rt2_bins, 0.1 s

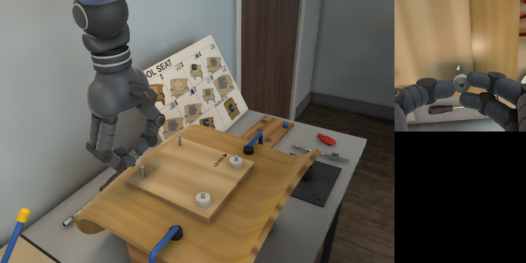R 591 -633 252, -1 1 -100, 87 50 -1, 9, tips 0 -17 158, 15 17 161, -15 10 159. Base. Camera 601 -107 625, -21 -81 -54, -95 29 -7

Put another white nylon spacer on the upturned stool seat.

0 125 130 127 128 128 128 255 128 128 128 128 128 128 128 128 128 128 128 128
